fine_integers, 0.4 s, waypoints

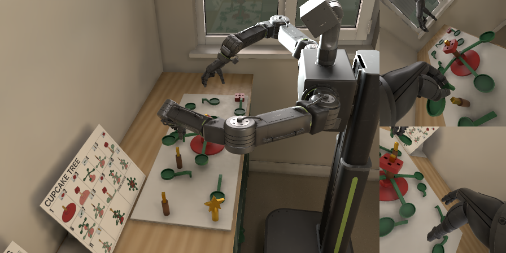R 503 -220 214, 0 0 -100, 94 34 0, 76, tips 12 -5 105, 20 83 106, 5 83 105, -8 34 55, -18 33 50. L 578 152 173, 2 0 -100, -6 100 0, 7, tips 13 -30 104, 19 -49 106, 5 -49 105, -8 -34 48, -18 -34 44. Base. Camera 249 1221 991, 22 -79 -57, -97 -21 -8
50299,-21965,21429,-18058,-25699,-8,7611,1222,-525,10476,1959,8343,10556,525,8349,10513,-813,3357,5543,-1782,3283,5004,57846,15220,17336,-882,31240,39,713,1286,-2967,10446,1945,-4933,10552,511,-4946,10528,-816,-3393,4828,-1805,-3418,4366,0,0,0

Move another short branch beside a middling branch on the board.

50323,-21895,21425,-18066,-25703,4,7670,1217,-610,10451,2048,8363,10553,517,8333,10561,-814,3357,5546,-1763,3284,5017,52478,27822,14570,-847,31343,23,0,1381,-4466,9847,1871,-4157,10304,469,-4194,10189,-820,-3405,4799,-1781,-3425,4361,6,-1,0
